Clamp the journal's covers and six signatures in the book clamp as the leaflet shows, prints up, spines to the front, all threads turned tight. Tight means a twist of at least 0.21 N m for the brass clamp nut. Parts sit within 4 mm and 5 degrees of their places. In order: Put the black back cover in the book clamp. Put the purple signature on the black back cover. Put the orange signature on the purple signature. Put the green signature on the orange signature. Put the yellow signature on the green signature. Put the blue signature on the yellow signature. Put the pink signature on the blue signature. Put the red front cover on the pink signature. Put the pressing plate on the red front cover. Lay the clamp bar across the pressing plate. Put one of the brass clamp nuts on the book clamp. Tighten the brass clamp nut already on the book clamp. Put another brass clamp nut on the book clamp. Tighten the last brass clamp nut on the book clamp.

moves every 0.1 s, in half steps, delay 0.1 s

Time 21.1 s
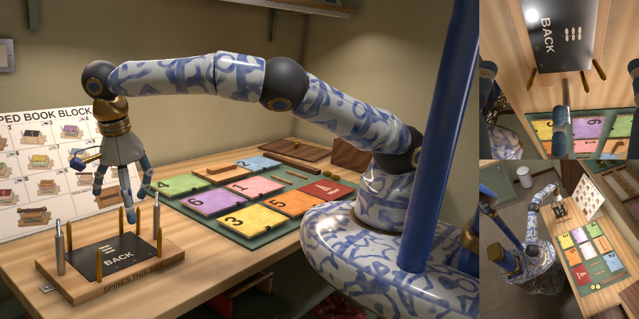C517 R451581454514598516480487597114t500413644i580546642m487508647e523514434

R534466545501498537500
R536482550503498538500
R537488554504498537500
R539490555507500537500e575438493
R538494557510500536500
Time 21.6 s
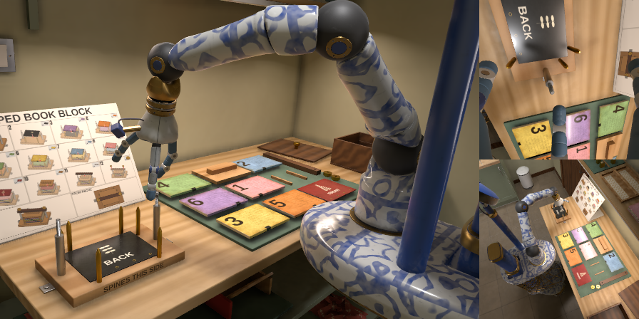C517 R459575468480596517485479597114t500413644i580546642m487508647e545491430

R538494557510500536500
R539494561513502536500
R545496566515504533500
R550502576519504523500
R553506587520504511500
